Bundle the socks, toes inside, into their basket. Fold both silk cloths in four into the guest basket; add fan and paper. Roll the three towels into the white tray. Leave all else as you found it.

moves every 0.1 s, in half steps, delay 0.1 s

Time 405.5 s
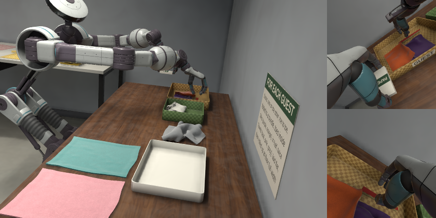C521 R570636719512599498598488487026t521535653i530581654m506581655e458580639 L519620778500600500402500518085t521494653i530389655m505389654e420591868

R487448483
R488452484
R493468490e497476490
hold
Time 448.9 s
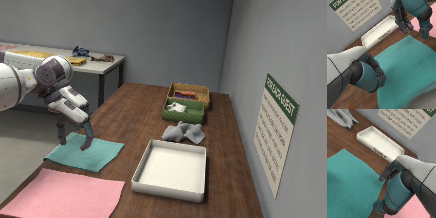C521 R435634498497600500599503484063t520516653i531600655m505599655e340576411 L421640547505600499404505526000t519444651i529434654m506437653e363609665

R545528493500504500500t501501501i499499500e519512518 L502526499t504480491i501515494m500505497
R542528493e520510520 L502526499501500504500t503488494i501510496m499503499
R542526493501504502500e517510519 L500526500501500504500t502495497i501504498m499500500e502506499
R536520495e512508516 L502520499501500504500t501503500i500499500m499498501
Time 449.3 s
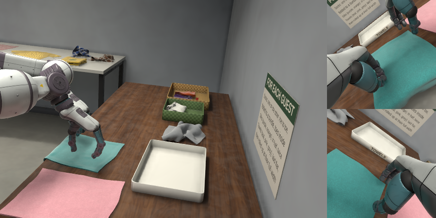C521 R444640496496600500598504482063t521517653i530599655m505600655e344579415 L422646547501600500403501526000t520444651i531434654m505437653e364612664

R520514497 L500512500t500504500i500497501m499497501
hold
hold
Lt502492498i500506498m501502499
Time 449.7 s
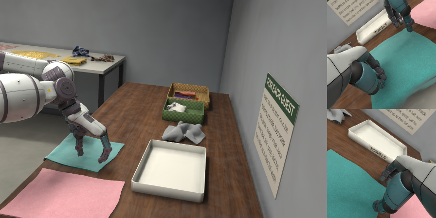C521 R448642496496600501598505481062t521517653i530599655m505600655e345580416 L422648547500600500403500526000t520448651i531432655m504434654e363611664

Lt503481493i499514494m501507497
Li499512495m501505497
Lt501503500i500496500m500491501
Lt501528503i500474503m500472504
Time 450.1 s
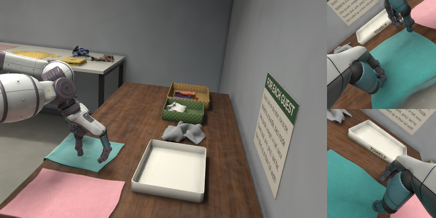C521 R448642496496600501598504481062t521517653i530599655m505600655e345580416 L422648547500600500403500526000t520444650i531434654m505436653e363611664

Lt500541503i501471502m498465503
Li500478501m501475500
Lt500520500i499485499m501488498
Li499492499
